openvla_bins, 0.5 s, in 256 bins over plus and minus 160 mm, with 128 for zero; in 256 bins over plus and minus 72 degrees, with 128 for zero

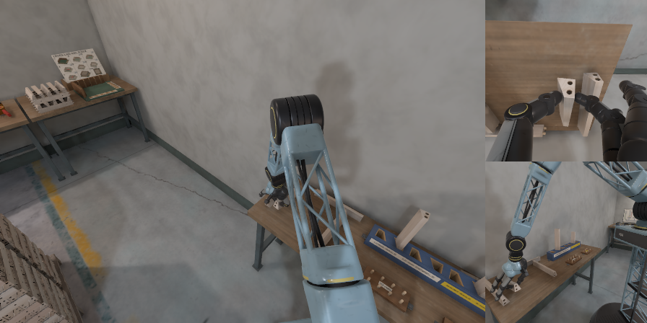R 197 217 1202, 16 61 77, -71 -47 52, 20, tips 0 -19 175, 30 102 172, 0 24 177, -30 102 173. Base. Camera 1020, 0 -77 -64

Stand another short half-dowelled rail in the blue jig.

161 56 116 117 123 136 20 128 127 130 128 148 115 128 130 130 128 150 114 128 128 128
